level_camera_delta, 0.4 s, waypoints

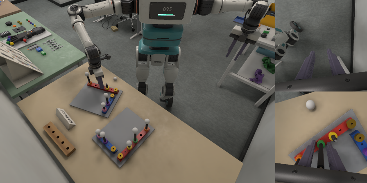R -240 756 677, 0 100 0, 42 0 -91, 35. L 565 576 746, 0 100 0, 78 0 -63, 37. Base. Camera 804, 0 77 63, 100 0 0

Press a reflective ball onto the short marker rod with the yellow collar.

R501381500500500500500 L500500500 B500500500
